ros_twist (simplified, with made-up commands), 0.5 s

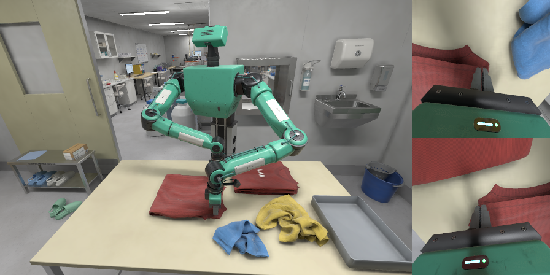R 364 158 32, 0 0 -100, 92 38 0, 3. L 585 245 30, 0 -1 -100, 93 38 0, 4. Base. Camera 1149 507 679, -80 -42 -42, -45 89 -4

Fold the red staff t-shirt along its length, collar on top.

right_twist: {linear: {x: -0.003, y: 0.007, z: -0.008}, angular: {x: 0.00, y: 0.00, z: 0.00}}
right_gripper: {position: 0.000}
left_twist: {linear: {x: -0.002, y: 0.008, z: -0.008}, angular: {x: 0.01, y: 0.00, z: 0.00}}
left_gripper: {position: 0.000}
cmd_vel: {linear: {x: 0.000, y: 0.000}, angular: {z: 0.000}}
